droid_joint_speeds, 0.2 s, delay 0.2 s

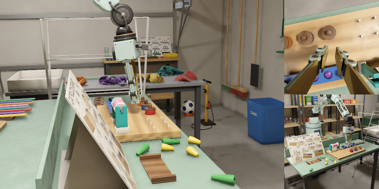R joints 3 57 77 -4 39 -161, 1012 -63 99, 13 -5 -99, -34 -94 0, 24. Torso joints 228. Base. Camera 782 -1412 396, 18 96 -20, 98 -19 -2

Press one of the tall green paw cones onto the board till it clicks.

[0.01, 0.00, 0.00, 0.01, 0.00, -0.01, 0.87, 0.000, 0.000, -0.037, 0.00]
